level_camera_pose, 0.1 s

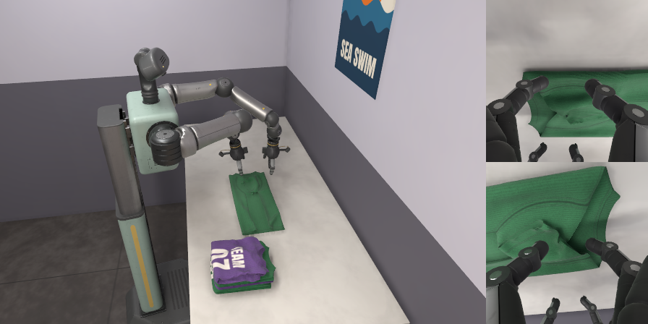R -25 1059 1573, 17 99 2, -7 -1 100, 43, tips 0 -31 145, 23 101 130, 0 29 146, -23 100 131. L 136 1058 1578, -5 100 -1, 7 -1 -100, 42, tips 0 31 145, 23 -103 129, 0 -29 146, -23 -103 129. Base. Camera 1939, -1 54 84, 100 1 0
R494765643517599502493499600043t500500500i500500500m500500500r500500500 L534765644495600499507499400042t500500500i500500500m500500500r500500500 B500500500

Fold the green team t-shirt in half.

R494765643516599502493499600043t500501499i500502499r500504496 L534765644495600499507499400043i500499499m500499500r500499499 B484501540
